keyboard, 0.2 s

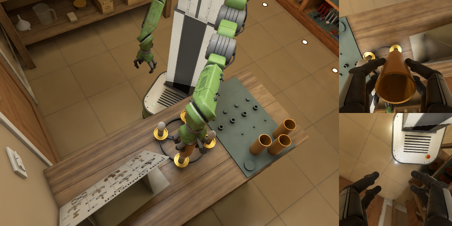R -42 1327 1036, 0 100 0, 92 0 -39, 70, tips 18 -43 147, 18 43 147, -18 43 147, -18 -43 147. L 147 930 377, 0 100 0, -94 0 -34, 41, tips 19 28 146, 18 -29 146, -18 -28 146, -18 28 146. Base. Camera 2029, 7 88 48, 100 -8 0

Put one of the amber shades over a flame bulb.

L> x15
